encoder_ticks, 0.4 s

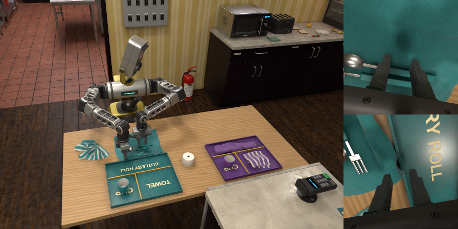R joints 108 16 -111 62 -67 85 -49, 557 -113 59, 0 0 -100, 100 0 0, 28. L joints 108 14 -109 92 108 -76 72, 434 16 18, 0 0 -100, -1 100 0, 31. Torso joints 289. Base. Camera 1707 -229 1178, -77 26 -58, 29 95 4
3279,2235,782,2752,1286,3012,1492,28,3282,2211,812,3090,3276,1178,2873,31,289,0,0,2048

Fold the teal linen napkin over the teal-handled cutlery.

3280,2235,782,2752,1287,3013,1492,28,3278,2196,802,3038,3287,1176,2833,31,288,0,0,2048
